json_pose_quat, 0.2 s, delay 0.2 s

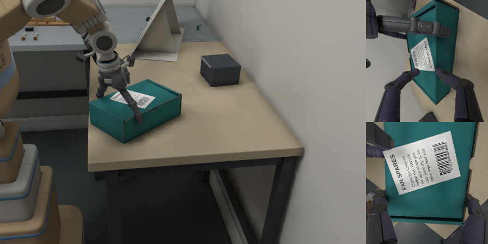R 420 -101 58, 15 14 -98, 64 -77 -1, 126, tips 0 -84 140, 0 83 140. L 434 0 94, 50 -61 -62, -39 48 -79, 33, tips 0 26 146, 0 -23 147. Base. Camera 408 -1116 636, 16 84 -52, 99 -16 5
{"right": {"position": [0.420, -0.101, 0.058], "rotation": [0.039, -0.935, -0.339, -0.095], "gripper": 0.126, "thumb": [0.000, -0.084, 0.140], "index": [0.000, 0.083, 0.140]}, "left": {"position": [0.434, 0.000, 0.094], "rotation": [0.149, -0.300, 0.848, -0.410], "gripper": 0.033, "thumb": [0.000, 0.026, 0.146], "index": [0.000, -0.023, 0.147]}, "base": [0.000, 0.000, 0.000]}

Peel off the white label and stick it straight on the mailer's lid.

{"right": {"position": [0.419, -0.100, 0.057], "rotation": [0.038, -0.934, -0.342, -0.096], "thumb": [0.000, -0.078, 0.143], "index": [0.000, 0.071, 0.145]}, "left": {"position": [0.435, -0.002, 0.101], "rotation": [0.150, -0.300, 0.847, -0.413], "gripper": 0.020, "thumb": [0.000, 0.021, 0.146], "index": [0.000, -0.024, 0.147]}}
